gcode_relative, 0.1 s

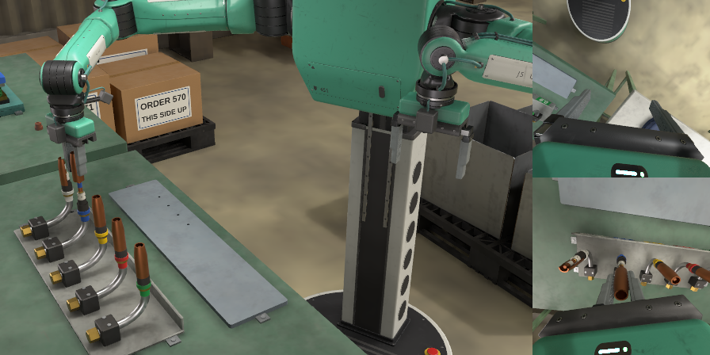R 592 -450 204, 0 0 -100, 13 99 0, 24. L 426 281 331, 0 0 -100, 0 100 0, 110. Base. Camera 1501 606 884, -75 -47 -47, -52 85 -1

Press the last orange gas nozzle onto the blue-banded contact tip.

T1 G91 G1 X-0.2 Y0.0 Z-2.5 A0.0 B0.0 C0.0 S0.0
